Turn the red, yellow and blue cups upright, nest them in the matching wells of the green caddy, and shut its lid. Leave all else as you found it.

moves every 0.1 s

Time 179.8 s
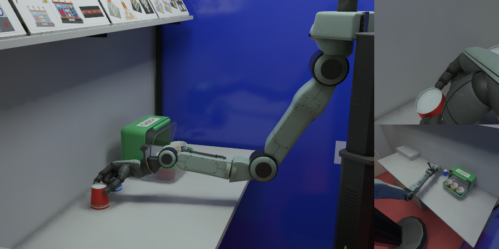C515 R423670652433550445436500577036t519518649i520593650m508552590r487549580e567648651

R498502497t500503500
R499500499t500501500i500497500
Rt500505499i500494499m500500497r500500498
Rt501509499i501490499m500499496r500500496
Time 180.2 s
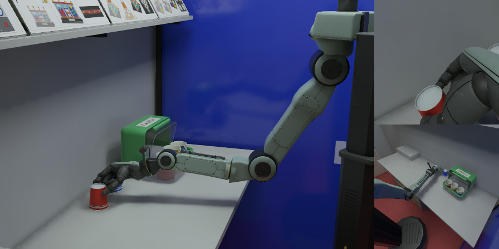C515 R422670652433550445436500577034t519519649i520592650m508552590r487549580e567647651

hold
Rt500510499i501489499m500500496r500500496
Rt500508499i500492499m500500496r500500497
R500498500t500506499i500495499m500500496r500500497
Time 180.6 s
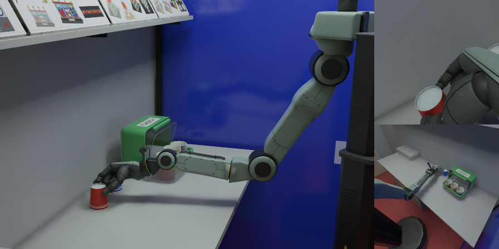C515 R422670652433550445436500577031t519520649i519589650m508552584r487549574e567647651

R500493500501500499500t500504499i500497499m500500496r500501497
R501487500503499498500t500503500i501497500m500501498
R503483500509497494500t500502500i501498500m500501500r500501500
R506484500516496489500t500501500m500501503r500500502
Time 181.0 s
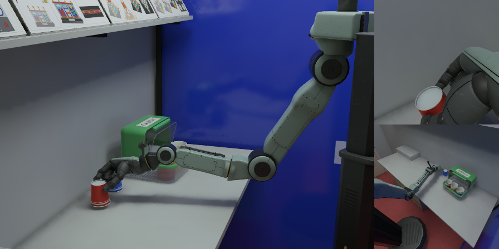C515 R423666652437556447434498575032t519520649i520589650m508552581r487550571e566647651

R511485497521494485500i500499500m500500504r500500503
R515487495524493483500t500501500r500499503
R516489492526493482500m500500503r500499503
R516493489527493481500t500501500
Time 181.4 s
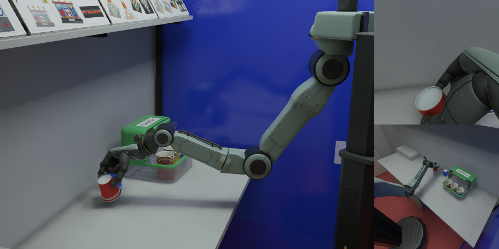C515 R430662651458584467426490567032t519520649i519590650m508552585r487549575e561644648

R516497487527492481500m500500502r500500502
R515500485526492481500
R514503484526493481500i500499500m500500501
R514507484527493481500m500500501r500500501
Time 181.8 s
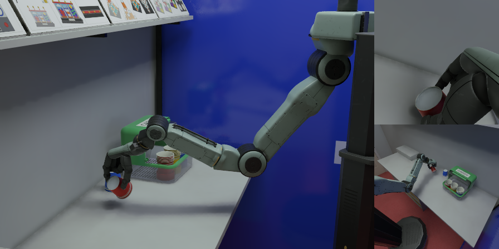C515 R437662647482598496418488555032t519520649i519590650m508552586r487549577e554639640

R513512484527493481500
R511516485526493481500
R509520487525493482500
R508522490523493484500
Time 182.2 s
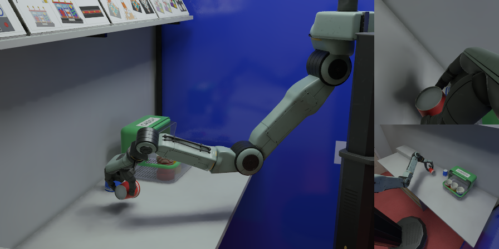C515 R444668642511592538409494541032t519520649i519590650m508552587r487549578e549633630

R505522493519494487500m500500501
R502520496514496491500
R501517498507498495500
R501514499
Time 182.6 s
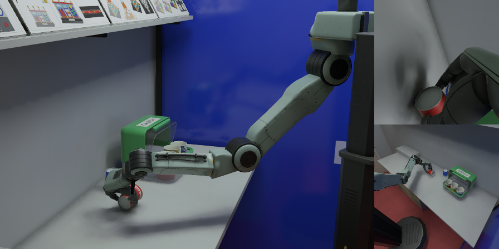C515 R445676640521579557406500535032t519520649i519590650m508552588r487549578e545628624

R500508500
hold
hold
R500501500t501500500i500499500
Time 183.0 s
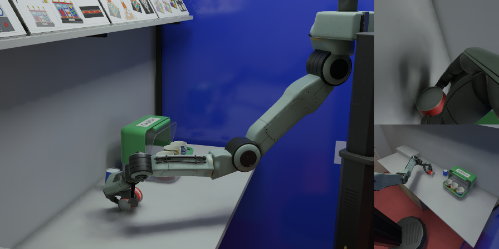C515 R445679640521579558406500535032t519520649i519590650m508552588r487549578e545628624

Rt501500500
R500501500t500499500i500501500
hold
Rt500499500i500501500
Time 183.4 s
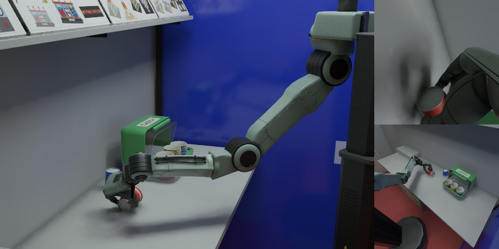C515 R445679640521579557406500535034t519519649i519591650m508552588r487549578e545628624

R500497500t500499500i500501500
R498490494t500497500i500504500
R496484488t500494500i500508500
R495481486t500491500i500510500m500500501r500500501
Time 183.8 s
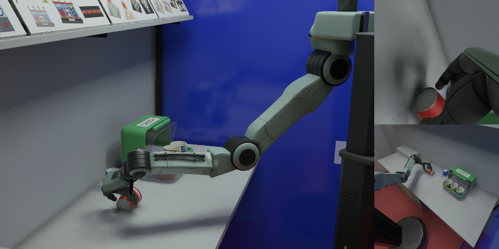C515 R444674637521579557406500534041t519515649i519597650m508552588r487549578e544627623

R496482488501500500500t500492500i500508500r500500502
R498489493t500496500
Rm500500501
R500500500
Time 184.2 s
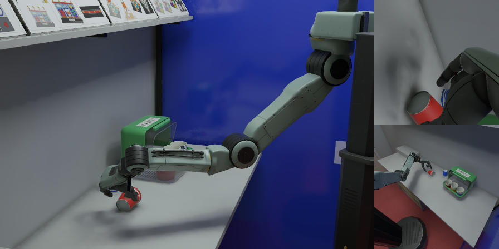C515 R443670634521579558406500534050t519509649i519603650m508552589r487549580e542624621

hold
hold
R502493502495501502500t500502500i500499500
R505487504490503504500t500506500i500496500
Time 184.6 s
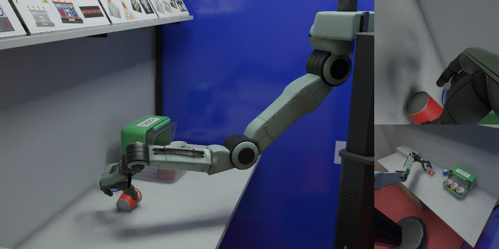C515 R444669634520582554407500536049t519510649i519603650m508552590r487549580e543625621

R509484509486505506500t500509500i500493500
R512483512483505507500t500511500i500490500
R514482515482506508500t500511500i500489500
R515483519480507508500t500510500i500489500
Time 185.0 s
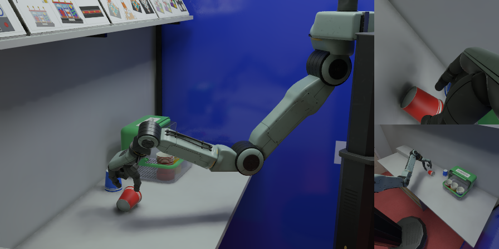C515 R449662639513595530410498543030t519522649i519591650m508552590r487549580e549633629

R516486521478507509500t501509500i501489500
R518489525476507510500t500509500i501489500
R519493529475508511500t501510500i501494500
R517498531474509511500t500503500i500494500
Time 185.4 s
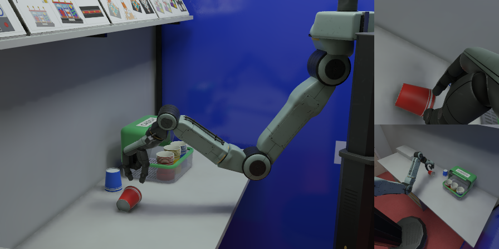C515 R456658648497600494415501553014t520534649i521580650m508552590r487549580e558642641

R516505531473509511500t500504500
R513512530473508511500t500502499i500495499m500500499r500500499
R511518528474508511500t500508498i501492498m500500497r500500497
R508523524475508510500t500500499i500499500m499500500r500499500
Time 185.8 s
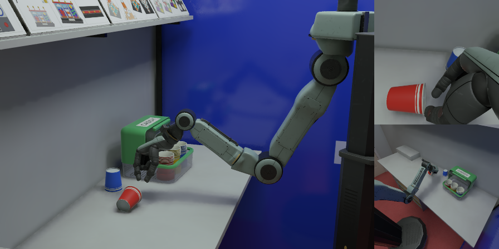C515 R461663659478588457421510561005t520538648i521572649m508552588r487549578e573650653

R505525518477507510500t500499501i500502501m500500501r500500501
R502524511481506509500m500500502r500500502
R500521505485505507500
R499515500489504505500
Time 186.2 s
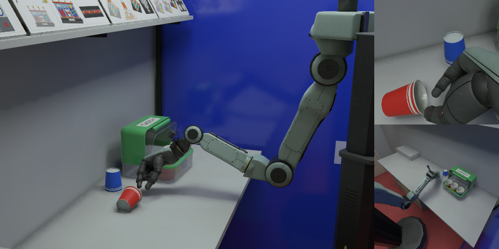C515 R461671662464570438424517563009t520536649i521576650m508552590r487548580e584655656

R499509497493503503500
R499504497497502502500
R500501499
R500500500500500500500
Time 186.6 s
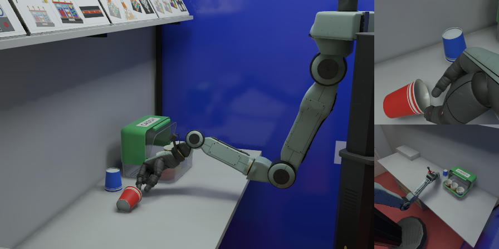C515 R460673661461566436425518564009t520536649i521576650m508552590r487548580e586656655

hold
R500501498t500504500i500497500
R498504490t500507500i500494500
R496507482i501494500
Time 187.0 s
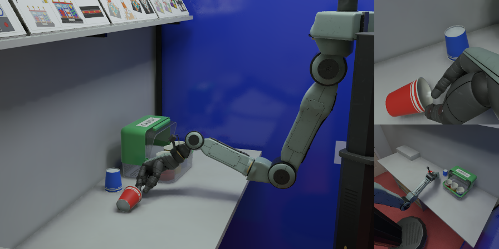C515 R459674658461566436425518564003t520540649i521572651m508552590r487548580e586656654

R495508482t500506500i501493500
R496506486t500505500i501494500
R498503492t500505500i501494500
R499502495t500506499i501495499
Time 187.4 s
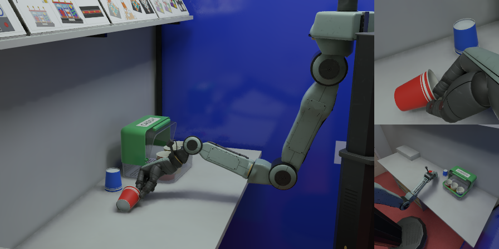C515 R458676653461566436425519564000t520546649i522566651m508552590r487548580e586656653

Rt500504499i500495499
Rt500507498i501492498m500500498r500500498
Rt501510496i502488496m500499496r500500496
R500497501
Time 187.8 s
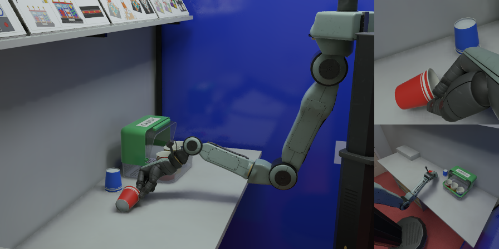C515 R458676653461566436425519564000t520548649i523562650m508552587r487549577e586656652

R500490501501500500500t501511496m500500496r500500496
R502482502503500500500m500500496r500500497
R507476506510501499500t501511497m500500496r500500497
R512472513516501499500m500500496r500501497
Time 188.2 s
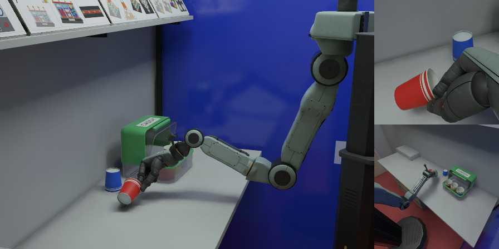C515 R460668655461573443426512566000t520548648i523562650m508552582r487549573e586656652

R519467521522502499500
R525463528527503498500m500500496r500501497
R529462534529504497500
R531463538530505496500m500501497r500501497
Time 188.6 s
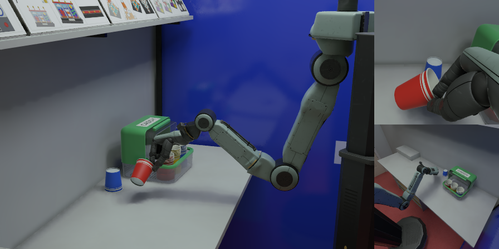C515 R471653670461590478430487570000t520549649i523563650m508552578r487550570e587656651

R532466540531507495500
R532469541532508495500
R531474543532509495500m500501499r500501499
R530480544532510494500
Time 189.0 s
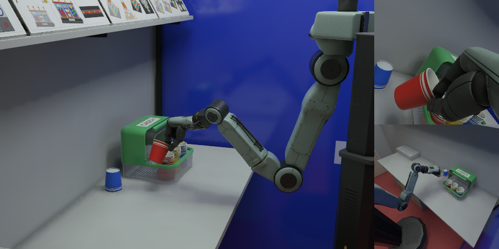C515 R484642687467592520436462567000t520549649i523563650m508553576r487551568e590657649

R524487542529511494500
R517494539526511494500
R507501534522510495500
R499506527517508496500
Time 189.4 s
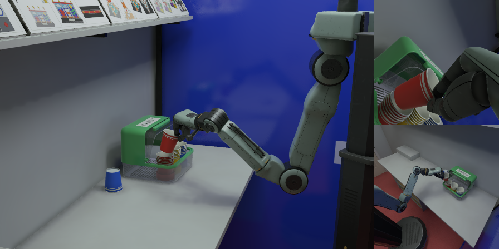C515 R492638707482578560442442558000t520549649i523563650m508554576r486551567e594658648

R492508519511505498500
R489507512
R493503506
R498501502501500500500
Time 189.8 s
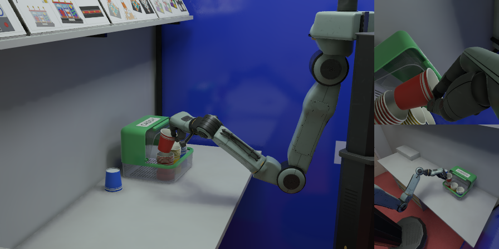C515 R489640712485574565443439556000t520549649i523563650m508554576r486551567e592658649

hold
R500500499
hold
R500500500
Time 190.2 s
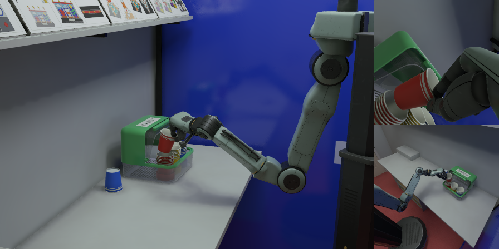C515 R489640712485574566443439555000t520549649i523563650m508554576r486551567e593658649

R502502501500500501500
R505506502500499503500t502510496
R504512502500499502500
R501518502499499498500
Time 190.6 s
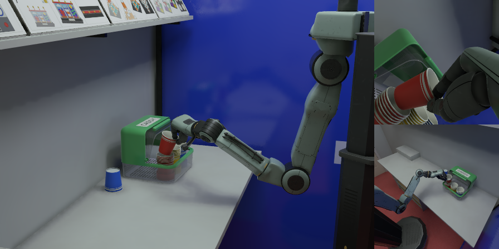C515 R490644713483574565444438555000t520548648i523562650m508554576r486551567e596659649

R495519503497500491500
R489514504494500484500
R486512505493500481500
R487513504493500482500
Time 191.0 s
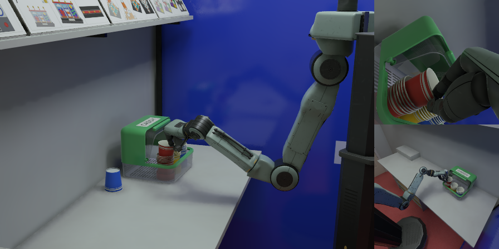C515 R487651714501581559432458559000t520548648i523562650m508554576r486551567e587656651

R492514502495500487500
R497513501
R500510500
hold
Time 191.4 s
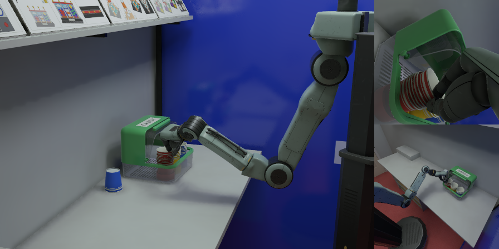C515 R485656715508582556428465561000t520548648i523562650m508554576r486551567e582654652

R501501500500500500500
R500500500
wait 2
Rt502510497i501490497
R500501500t501505499i500495499
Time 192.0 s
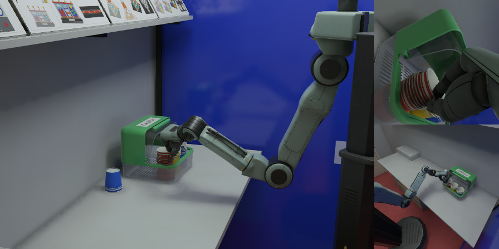C515 R485656715508582556428465561000t520548648i523562650m508554576r486551567e582654652

Rt500499500i501500500
Ri500501500
Ri500502500
R500499500t500501499i499503500
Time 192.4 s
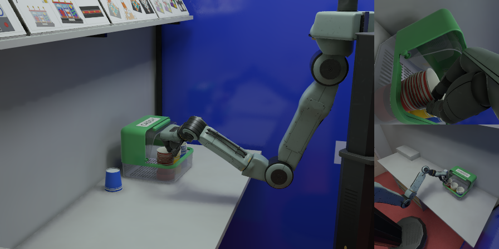C515 R485657715508582556428465561000t520545649i523561650m508554576r486551567e582654652

R499498501t500500499i499506500
R499498501t500496499i499511500m500500501r500499501
R499496501t500491500i498518499m500499507r500498506
R498487499t500488500i497521499m500498509r500497508
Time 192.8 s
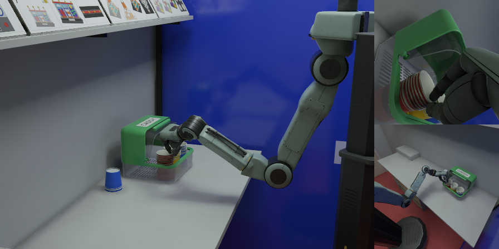C515 R485656715508582556428465560001t519541648i522570650m508553578r487550569e582654652

R498479496499500501500t500488501i498513500m500499505r500498508
R500477492497502506500t500489500i498508500m500500503r500499506
R504480488495503512500t500489500i499506500m500500503r500500504
R505482481492505519500t500489500i499508500
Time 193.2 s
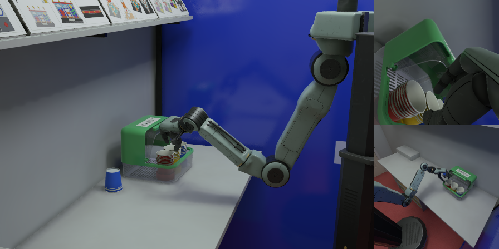C515 R485647712503584554432462563021t519529649i520584650m508552584r487548578e580654652

R505485474489506524500t500489500i500510500m500500503
R499490472487507526500t500489500i500511500m500500503r500500501
R492496473485507526500t500489500i500511500m500501503
R483502476484506527500t500489500i500511500
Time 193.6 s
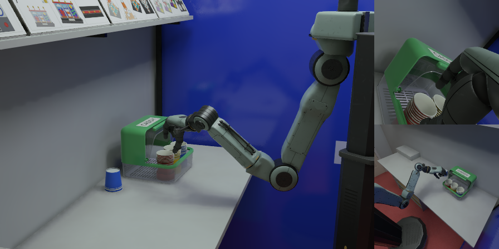C515 R483642699471588537457453577043t519513649i519599650m508552589r487548580e586656649

R475508479483506526500t500493500i500507500
R468514483481506526500t500497500
R462519487480506526500
R457524492480505524500
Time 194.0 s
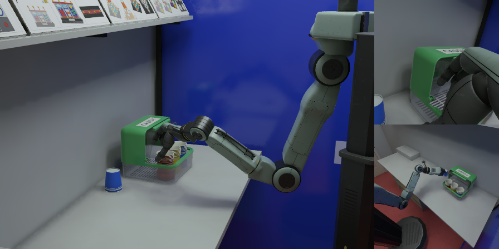C515 R468647691440578519483465592054t519507649i519605650m508553590r487548580e587656648

R454528496481505522500
R457529500483505519500
R462527502485504516500
R468523503487502513500
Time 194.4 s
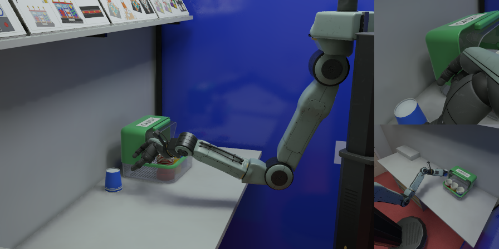C515 R450657689422562507496484599054t519507649i519605650m508553590r487548580e580654649

R475518503489502510500
R482514503492502507500
R488509502495501505500
R494505501
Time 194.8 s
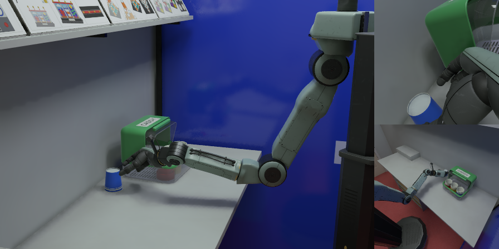C515 R439664690414551500500499600054t519507649i519605650m508553590r487548580e575652650

hold
R500499501500500500500
hold
hold
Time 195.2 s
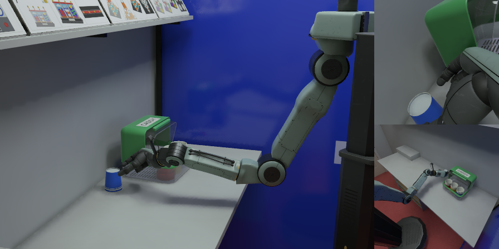C515 R439665690414550500500500600054t519507649i519605650m508553590r487548580e575652650

hold
R492504500t500505500i500497500
R484508500t500508500i500493500
R482510500t500511500i500490500
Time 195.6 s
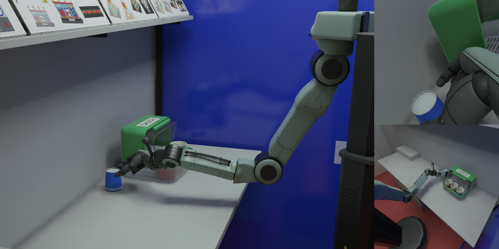C515 R434667690414550500500500600046t519512649i519600650m508553590r487548580e572650650

R485509500t500510500i500489500
R489507500t500502500i500497500m500500499r500500499
R493504500t501506500i501494500m500500497r500500497
R497502500t501500500i500498500m499500500r500501500
